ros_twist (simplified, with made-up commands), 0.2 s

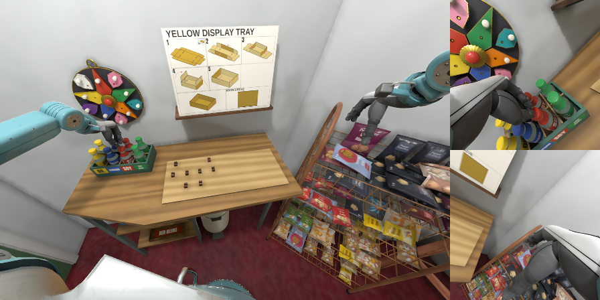R 565 -254 339, 0 0 -100, 100 0 0, 96, tips 15 -12 123, 21 106 124, 4 106 125. L 465 591 170, 0 0 -100, -93 -37 0, 3, tips 15 -38 124, 21 -56 125, 4 -56 125. Base. Camera 123 22 595, 69 19 -70, 26 -96 0

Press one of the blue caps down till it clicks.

right_twist: {linear: {x: 0.000, y: 0.000, z: 0.000}, angular: {x: 0.00, y: 0.00, z: 0.00}}
right_gripper: {position: 0.096}
right_thumb: {thumb_x: 0.000, thumb_y: 0.000, thumb_z: 0.000}
right_index: {index_x: 0.000, index_y: 0.000, index_z: 0.000}
right_middle: {middle_x: 0.000, middle_y: 0.000, middle_z: 0.000}
left_twist: {linear: {x: -0.017, y: 0.042, z: -0.004}, angular: {x: 0.00, y: 0.00, z: 0.00}}
left_gripper: {position: 0.003}
left_thumb: {thumb_x: 0.000, thumb_y: 0.000, thumb_z: 0.000}
left_index: {index_x: 0.000, index_y: 0.000, index_z: 0.000}
left_middle: {middle_x: 0.000, middle_y: 0.000, middle_z: 0.000}
cmd_vel: {linear: {x: 0.000, y: 0.000}, angular: {z: 0.00}}
